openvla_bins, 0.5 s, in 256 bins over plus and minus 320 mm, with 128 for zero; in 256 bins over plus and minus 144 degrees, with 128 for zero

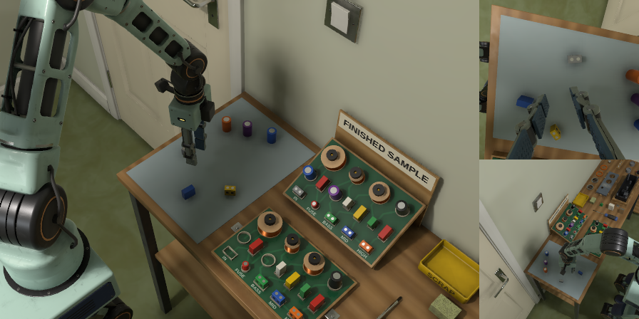R -104 -23 1380, 1 64 77, 36 -72 59, 40. Base. Camera 1131, -1 -63 -77

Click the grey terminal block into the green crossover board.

117 114 145 128 133 135 74 128 128 128
